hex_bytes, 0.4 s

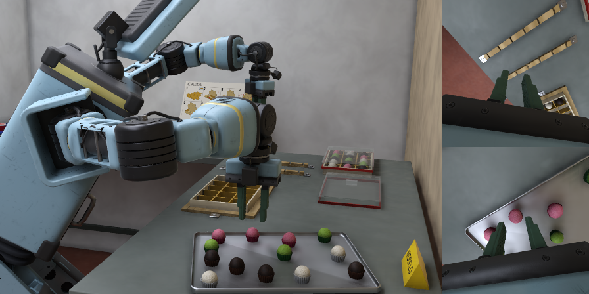R 72 395 1113, 0 100 0, 96 0 -27, 35. L 126 287 1769, 0 100 0, 48 0 -88, 25. Base. Camera 458, 0 22 98, 100 -1 0

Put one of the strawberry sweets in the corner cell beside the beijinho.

800805847800800800ADE800800800800800800C53800800800
